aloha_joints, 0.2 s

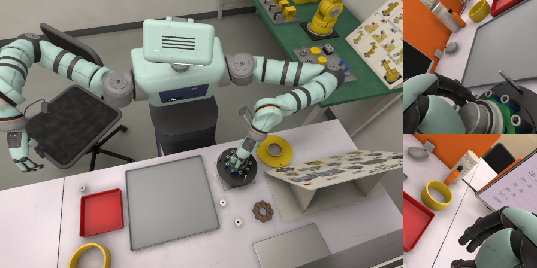R joints 102 147 -62 125 134 -79 44, 379 -463 242, 0 0 -100, 98 -19 0, 19, tips 13 24 104, 20 55 105, 5 56 105. L joints 95 86 -56 138 105 -70 54, 461 135 124, 0 -1 -100, -70 72 -1, 47, tips 13 -8 104, 20 -67 105, 6 -69 105. Torso joints 82. Base. Camera 732 -69 832, -49 12 -86, 23 97 1
[1.663, 1.504, -0.970, 2.400, 1.831, -1.223, 0.949, 0.58, 0.013, -0.008, 0.104, 0.020, -0.067, 0.105, 0.006, -0.069, 0.105, 1.780, 2.570, -1.077, 2.187, 2.332, -1.383, 0.762, 0.24, 0.013, 0.024, 0.104, 0.020, 0.055, 0.105, 0.005, 0.056, 0.105, 0.082, 0.000, 0.000, 0.000]

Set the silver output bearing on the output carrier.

[1.662, 1.503, -0.971, 2.400, 1.830, -1.222, 0.948, 0.40, 0.014, -0.022, 0.103, 0.019, -0.060, 0.105, 0.006, -0.063, 0.104, 1.783, 2.553, -1.072, 2.181, 2.324, -1.396, 0.790, 0.24, 0.013, 0.024, 0.104, 0.020, 0.055, 0.105, 0.005, 0.056, 0.105, 0.082, 0.000, 0.000, 0.000]
